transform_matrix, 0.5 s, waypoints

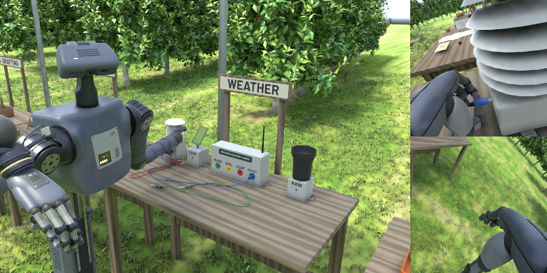R 374 -439 398, 0 0 -100, 100 0 0, 96, tips 15 -12 123, 21 106 124, 4 106 125, -13 107 122, -28 104 102. L -167 783 39, -14 43 -89, 98 -4 -17, 1, tips 16 -35 106, 19 -56 108, 7 -45 62, -10 -43 56, -22 -42 51. Base. Camera 914 -846 807, -43 84 -32, 89 46 0
right matrix: 0.000 1.000 0.001 0.374 1.000 0.000 0.003 -0.439 0.003 0.001 -1.000 0.398; gripper: 0.096; thumb: 0.015 -0.012 0.123; index: 0.021 0.106 0.124; middle: 0.004 0.106 0.125; ring: -0.013 0.107 0.122; little: -0.028 0.104 0.102
left matrix: 0.112 0.984 -0.137 -0.167 0.901 -0.042 0.431 0.783 0.418 -0.171 -0.892 0.039; gripper: 0.001; thumb: 0.016 -0.035 0.106; index: 0.019 -0.056 0.108; middle: 0.007 -0.045 0.062; ring: -0.010 -0.043 0.056; little: -0.022 -0.042 0.051
base: 0.000 0.000 0.000

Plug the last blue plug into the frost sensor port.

right matrix: -0.001 1.000 0.000 0.375 1.000 0.001 0.000 -0.437 0.000 0.000 -1.000 0.399
left matrix: 0.118 0.984 -0.134 -0.162 0.900 -0.049 0.433 0.798 0.419 -0.172 -0.892 0.039; gripper: 0.000; thumb: 0.021 -0.059 0.090; index: 0.024 -0.033 0.090
